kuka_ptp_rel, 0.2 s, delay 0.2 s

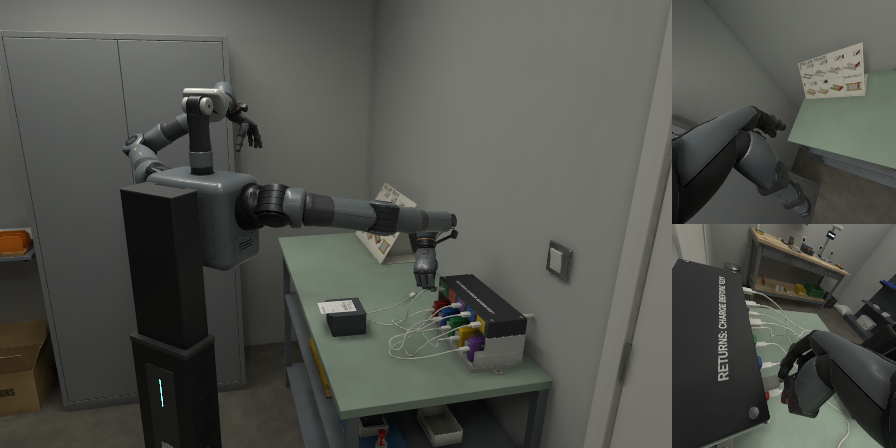R joints 51 72 -61 53 -105 108 -8, 472 -556 988, 5 -23 -97, -100 -3 -4, 0, tips 12 44 105, 24 51 110, 6 44 71, -13 40 63. L joints 77 81 -33 121 86 -97 58, 520 208 1385, 0 0 -100, -100 0 0, 96, tips 17 13 122, 29 -106 123, 6 -107 125, -18 -107 121. Torso joints 767. Base. Camera -961 -962 1668, 84 45 -30, 47 -88 1

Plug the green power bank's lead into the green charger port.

R: PTP_REL {A1 -0.09, A2 0.24, A3 0.07, A4 0.49, A5 0.10, A6 0.06, A7 0.27}
R: GRIP(14.2)
R: SET_thumb({thumb_x 1.8, thumb_y -4.5, thumb_z -0.5})
R: SET_index({index_x 0.0, index_y 1.9, index_z -0.1})
L: PTP_REL {A1 -0.18, A2 0.32, A3 0.22, A4 0.15, A5 0.19, A6 0.12, A7 -0.06}
